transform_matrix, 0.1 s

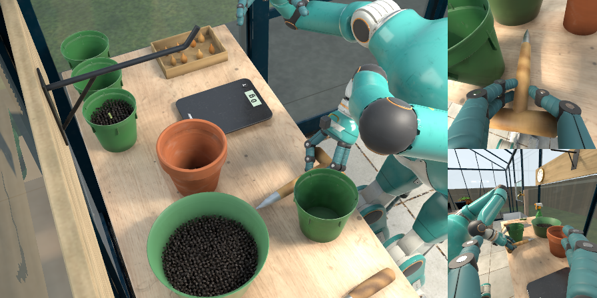R 360 -271 278, 31 95 -9, 95 -32 0, 126, tips 0 -75 146, 12 74 147, -12 74 147. L 387 21 44, 64 24 -73, 22 -97 -12, 16, tips 0 17 144, 12 -15 145, -12 -17 146. Camera 826 646 1004, -22 -61 -76, -92 39 -5
right matrix: 0.031 0.949 0.314 0.360 0.081 -0.316 0.945 -0.271 0.996 -0.004 -0.087 0.278; gripper: 0.126; thumb: 0.000 -0.075 0.146; index: 0.012 0.074 0.147; middle: -0.012 0.074 0.147
left matrix: 0.740 0.215 0.637 0.387 0.079 -0.969 0.236 0.021 0.668 -0.125 -0.734 0.044; gripper: 0.016; thumb: 0.000 0.017 0.144; index: 0.012 -0.015 0.145; middle: -0.012 -0.017 0.146

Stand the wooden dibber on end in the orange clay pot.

right matrix: 0.031 0.949 0.314 0.359 0.081 -0.316 0.945 -0.271 0.996 -0.004 -0.087 0.278
left matrix: 0.696 0.244 0.675 0.390 0.186 -0.970 0.158 0.012 0.693 0.015 -0.721 0.085; gripper: 0.000; thumb: 0.000 -0.001 0.136; index: 0.012 0.000 0.140; middle: -0.012 -0.001 0.140
